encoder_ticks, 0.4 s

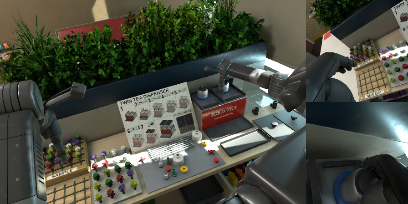R joints 81 33 -78 38 46 -70 65, 671 -458 967, -1 -1 -100, 59 -81 0, 87, tips 15 -4 124, 22 98 125, 4 98 125, -12 98 122, -27 96 106. L joints 9 113 22 93 110 -81 12, 378 463 1313, 0 0 -100, -100 0 0, 96, tips 15 12 123, 21 -106 124, 4 -106 125, -13 -107 122, -28 -104 102. Torso joints 343. Base. Camera -88 405 1670, 74 -36 -56, -51 -85 -13
2967,2422,1163,2481,2570,1248,2788,87,15,-4,124,22,98,125,4,98,125,-12,98,122,-27,96,106,2154,3338,2300,3110,3302,1126,2183,96,15,12,123,21,-106,124,4,-106,125,-13,-107,122,-28,-104,102,343,0,0,2048

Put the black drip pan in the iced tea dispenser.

3020,2432,1182,2503,2570,1187,2758,87,15,-4,124,21,98,125,4,98,125,-12,98,122,-27,98,106,2154,3338,2300,3110,3302,1126,2183,96,15,12,123,21,-106,124,4,-106,125,-13,-107,122,-28,-104,102,343,0,0,2048
